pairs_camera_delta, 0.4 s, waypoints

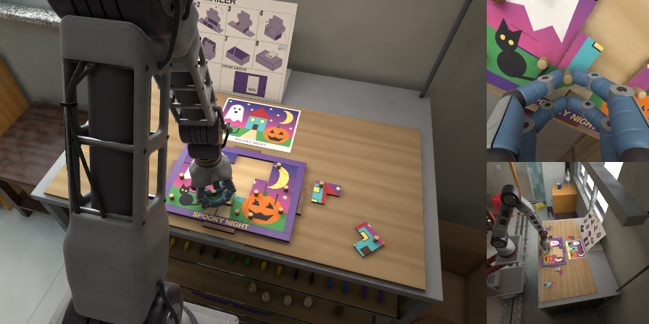R -69 86 891, 5 63 78, 94 -28 17, 7, tips 18 -11 146, 18 12 146, -18 6 144, -18 -6 144. Base. Camera 1677, -1 -63 -78

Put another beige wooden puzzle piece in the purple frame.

position x=-1 y=+4 z=+5 rotation rx=+0.9 ry=-2.0 rz=+1.6 grip=-7 thumb thumb_x=+0 thumb_y=+8 thumb_z=-3 index index_x=+0 index_y=-13 index_z=-5 middle middle_x=+0 middle_y=-6 middle_z=-3 ring ring_x=+0 ring_y=+7 ring_z=-3 | base forward=+0 left=+0 turn_left=+0.0
